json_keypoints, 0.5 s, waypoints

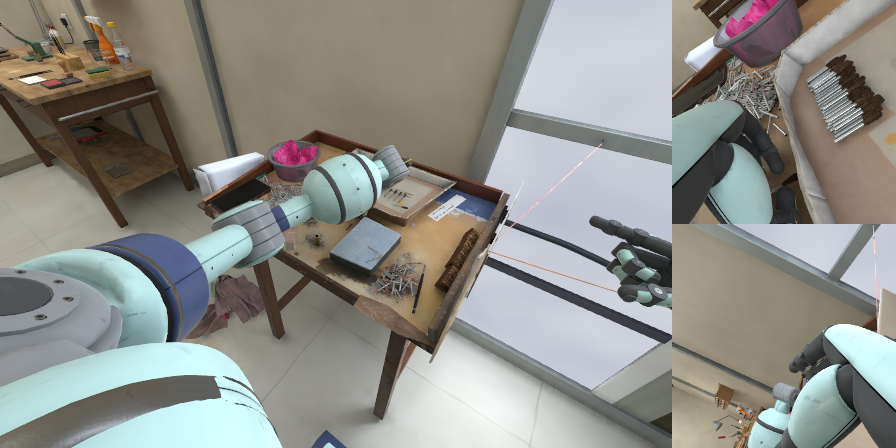R 481 -60 266, -26 95 17, 96 27 -5, 72, tips 15 -12 123, 15 105 124, 6 44 75, -10 40 66. L 632 391 -4, 0 0 -100, 0 -100 0, 6, tips 18 -32 106, 18 -63 108, 7 -43 75, -10 -40 66. Camera 114 50 519, 60 45 -67, 60 -80 -1
{"right": {"points": [512.1, -174.1, 245.8, 437.2, -72.1, 268.2, 525.7, -47.6, 263.8], "thumb": [15.1, -12.3, 123.0], "index": [15.5, 105.5, 123.8], "middle": [5.9, 43.7, 74.6], "ring": [-10.0, 40.4, 65.9]}, "left": {"points": [632.6, 390.8, 115.9, 632.3, 377.5, -4.1, 632.3, 403.7, -4.1], "thumb": [17.7, -31.7, 106.3], "index": [18.0, -62.7, 107.6], "middle": [6.5, -43.2, 74.6], "ring": [-10.0, -40.4, 66.1]}}

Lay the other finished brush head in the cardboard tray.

{"right": {"points": [512.7, -173.8, 245.6, 437.9, -71.9, 267.9, 526.0, -47.4, 263.6], "thumb": [14.9, -12.0, 123.1], "index": [15.7, 105.6, 124.2], "middle": [5.8, 43.0, 75.2], "ring": [-10.2, 40.0, 66.6]}, "left": {"points": [632.7, 391.0, 115.7, 632.4, 380.8, -4.3, 632.4, 400.8, -4.3], "thumb": [17.7, -36.6, 106.5], "index": [18.1, -57.2, 107.6], "middle": [6.5, -43.7, 74.5], "ring": [-9.7, -40.9, 65.9]}}
